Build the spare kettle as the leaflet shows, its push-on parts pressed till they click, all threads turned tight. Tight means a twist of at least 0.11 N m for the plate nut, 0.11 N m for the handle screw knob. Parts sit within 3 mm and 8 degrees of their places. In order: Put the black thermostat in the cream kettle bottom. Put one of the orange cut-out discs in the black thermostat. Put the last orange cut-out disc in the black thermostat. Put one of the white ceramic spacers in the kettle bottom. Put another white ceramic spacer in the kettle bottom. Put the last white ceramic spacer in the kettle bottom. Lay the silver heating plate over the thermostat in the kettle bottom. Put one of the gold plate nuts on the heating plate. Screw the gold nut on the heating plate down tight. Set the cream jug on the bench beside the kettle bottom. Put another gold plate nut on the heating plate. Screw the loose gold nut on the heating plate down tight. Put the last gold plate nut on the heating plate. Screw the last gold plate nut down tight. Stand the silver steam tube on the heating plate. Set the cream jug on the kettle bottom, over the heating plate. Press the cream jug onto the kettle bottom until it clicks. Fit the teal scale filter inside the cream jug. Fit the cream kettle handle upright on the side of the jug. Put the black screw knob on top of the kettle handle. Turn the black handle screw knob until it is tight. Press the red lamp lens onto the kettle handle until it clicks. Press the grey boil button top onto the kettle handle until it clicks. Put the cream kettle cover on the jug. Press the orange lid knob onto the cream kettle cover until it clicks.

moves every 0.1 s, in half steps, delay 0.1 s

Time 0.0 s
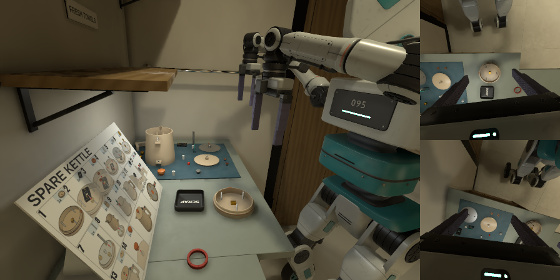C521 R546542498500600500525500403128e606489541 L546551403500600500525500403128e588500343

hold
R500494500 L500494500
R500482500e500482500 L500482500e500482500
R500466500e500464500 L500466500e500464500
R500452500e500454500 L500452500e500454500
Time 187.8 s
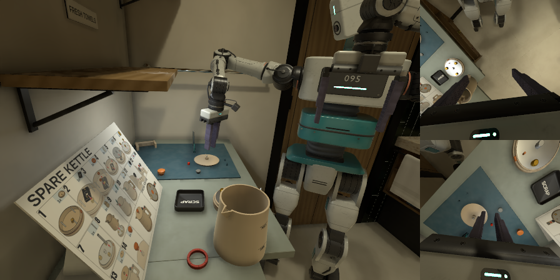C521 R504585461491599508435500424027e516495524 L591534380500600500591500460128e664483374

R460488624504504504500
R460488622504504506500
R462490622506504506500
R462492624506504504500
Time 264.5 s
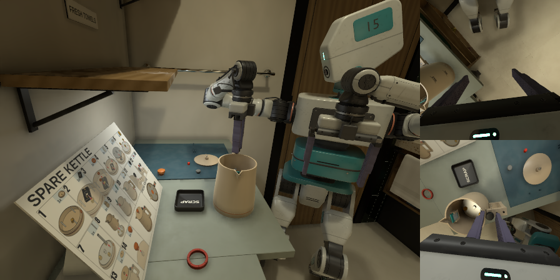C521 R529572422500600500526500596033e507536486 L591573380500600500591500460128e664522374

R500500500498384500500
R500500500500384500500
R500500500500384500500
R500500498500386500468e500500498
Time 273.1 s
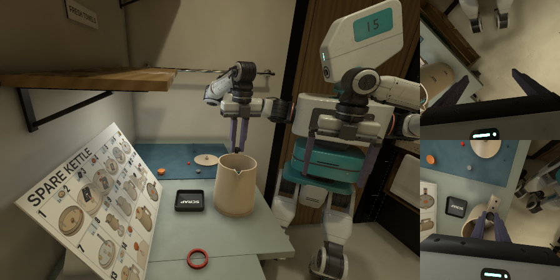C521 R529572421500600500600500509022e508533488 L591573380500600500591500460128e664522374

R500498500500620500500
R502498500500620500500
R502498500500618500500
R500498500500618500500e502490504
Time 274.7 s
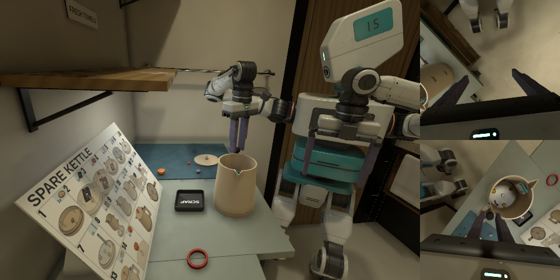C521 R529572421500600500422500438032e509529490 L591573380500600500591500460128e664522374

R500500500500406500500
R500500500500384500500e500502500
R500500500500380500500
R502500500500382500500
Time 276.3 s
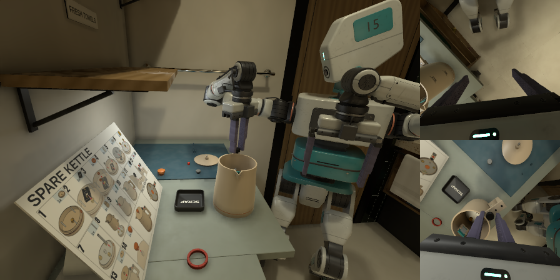C521 R529572422501600500569500573032e507534487 L591573380500600500591500460128e664522374

R500500500500382500500
R500500500500380500500
R500500500500380500500
R500500500500382500500e500500500
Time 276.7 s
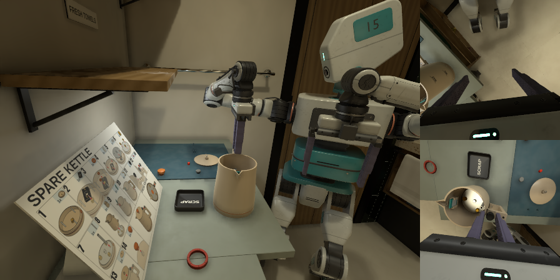C521 R529572421500600500486500599032e507535487 L591573380500600500591500460128e664522374

R500500500498390500468
R500500500498430500500
hold
hold
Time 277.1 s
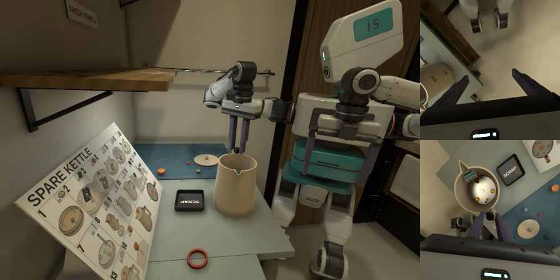C521 R529572422500600500423500564032e507536487 L591573380500600500591500460128e664522374

R500498500500500500500
hold
R500498500500508500500
R500500500500550500500
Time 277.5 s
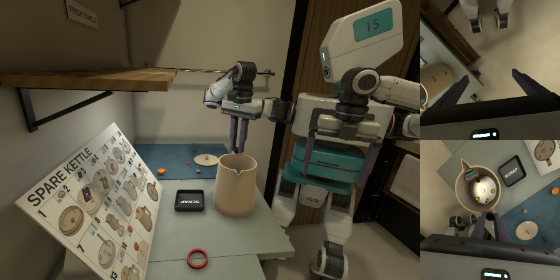C521 R529572421500600500422500563023e507536487 L591573380500600500591500460128e664522374

R500500500500594500500
R500500500500614500500e502490502
R500500500500618500500
R500500500500620500500
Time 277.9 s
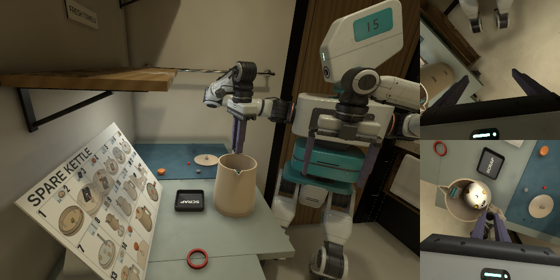C521 R529572422500600500480500598023e507535487 L591573380500600500591500460128e664522374

R500500500500620500500
R500500500500620500500e502490502
R500500498500620500500
R500500498500618500500
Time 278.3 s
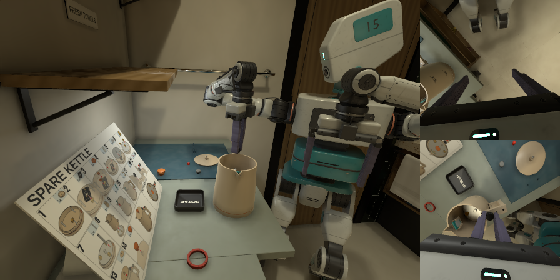C521 R529572422500600500565500576023e507534487 L591573380500600500591500460128e664522374

R500500498500618500500
R500500500500620500500e502490504
R500500500500620500500
R500500498500618500500
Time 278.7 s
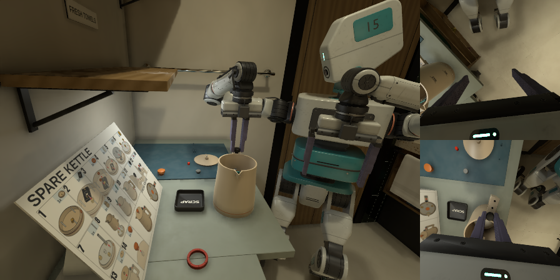C521 R529572422500600500600500497023e508533488 L591573380500600500591500460128e664522374

R500500498500618500500
R500500498498620500500
R500500498498620500500e502490506
R500500498500620500500
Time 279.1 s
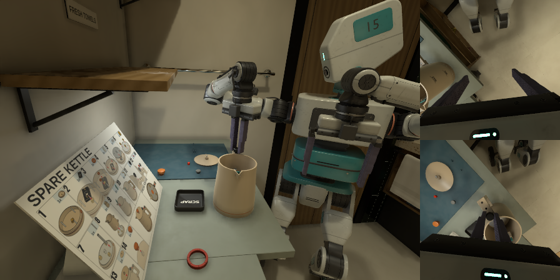C521 R529572422500600500560500420023e508532488 L591573380500600500591500460128e664522374

R500500500500618500500
R500500500500618500500
R500500500500620500500e502492504
R500500500500620500500
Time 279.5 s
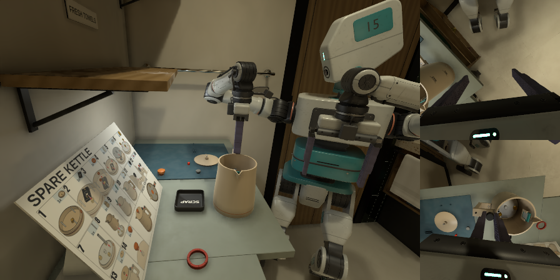C521 R529572421500600500476500403023e508531489 L591573380500600500591500460128e664522374

R500500500500610500510
R500500500500570500500
hold
hold
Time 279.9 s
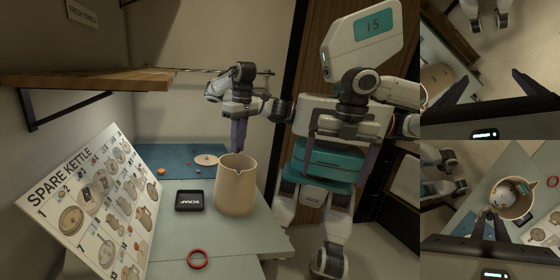C521 R529572421500600500422500437023e508530490 L591573380500600500591500460128e664522374

hold
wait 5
R500502500
hold
hold
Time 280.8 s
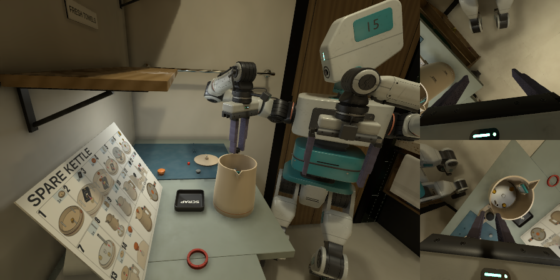C521 R529573421500600500422500437033e508530490 L591573380500600500591500460128e664522374

hold
R498500500500454500500
R498500500500408500500e500500500
R500500500500390500500
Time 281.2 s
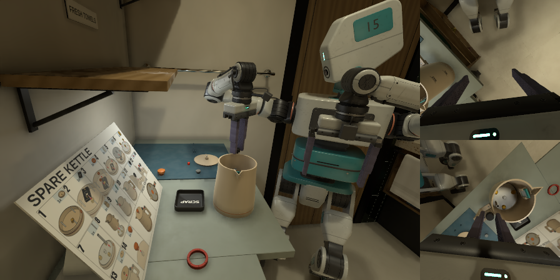C521 R529573422500600500439500421033e508530489 L591573380500600500591500460128e664522374

R502498500500390500500
R500500500500390500500
R500500500500388500500e500500500
R500500500500388500500
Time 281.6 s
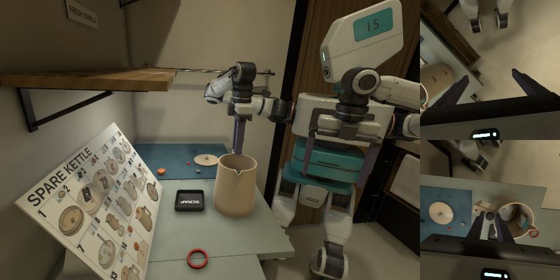C521 R529573421500600500517500402033e508531489 L591573380500600500591500460128e664522374

R500500500500388500500
R500502500500390500500
R500500500500390500500
R500500500500388500500e500500498
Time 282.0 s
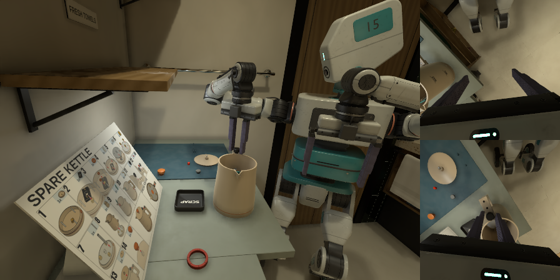C521 R529573421500600500585500447033e508532489 L591573380500600500591500460128e664522374

R500500500500388500500
R500498500498390500500
R500500500500390500500
R500500500500388502500
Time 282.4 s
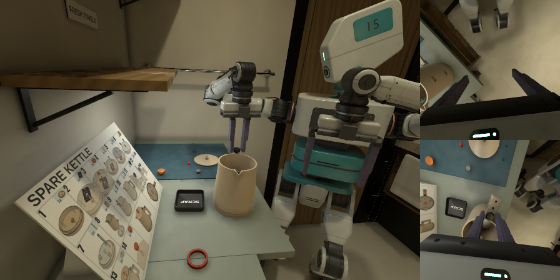C521 R529573422501600500596499528033e508533488 L591573380500600500591500460128e664522374

R500500500500388502500e500502498
R500500500500390500500
R500500500500390500500
R500502500500388500500
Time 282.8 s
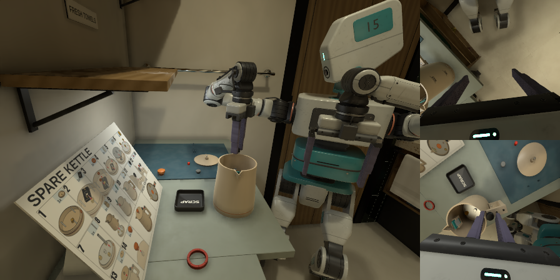C521 R529573422500600500544500590033e507534487 L591573380500600500591500460128e664522374

R500500500500388500500e500500500
R500500500500390500500
R500498500500390500500
R500500500500388500500
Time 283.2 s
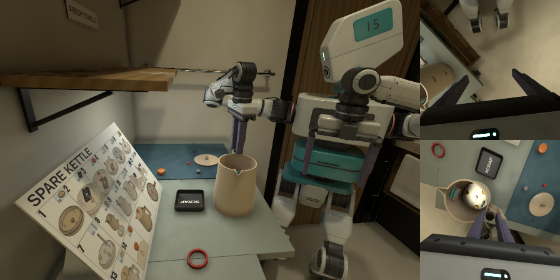C521 R529573422500600500463500593033e507535487 L591573380500600500591500460128e664522374

R500500500500388500500
R500500500500390500500e500500500
R500500500500396500485
R500500500498436500500
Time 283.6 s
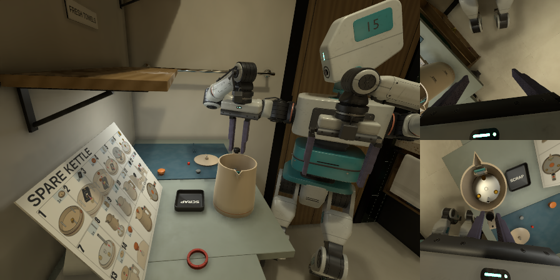C521 R529573422500600500406500535033e507536486 L591573380500600500591500460128e664522374

R500502500500478500500
hold
R500500500500500500500
hold
R500500498500508500494
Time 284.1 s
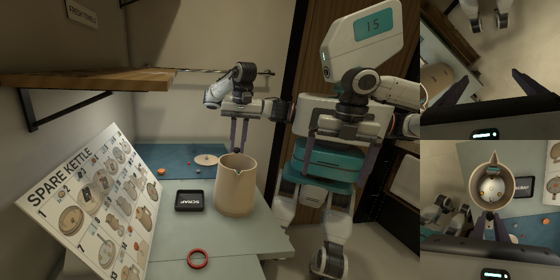C521 R529573422500600500401500516023e507537486 L591573380500600500591500460128e664522374

R500500498500546500500
R500500500500588500500
R500500500500608500500e500494506
R500500500500612500500
